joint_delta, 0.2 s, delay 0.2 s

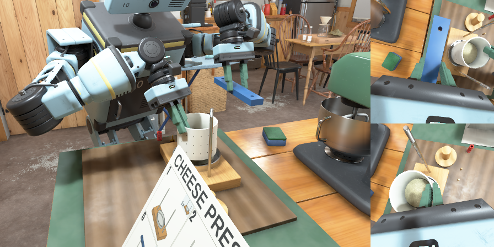R joints 109 38 -63 119 -122 98 64, 549 -147 160, 56 7 -82, 12 -99 0, 5. L joints 127 25 -70 103 82 -99 -124, 535 66 226, 35 -12 -93, -34 -94 0, 37. Torso joints 354. Base. Camera 1060 -555 476, -71 57 -42, 63 78 0

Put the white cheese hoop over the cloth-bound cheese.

R471508486509469477504495 L500500500500500500500490 B500500500
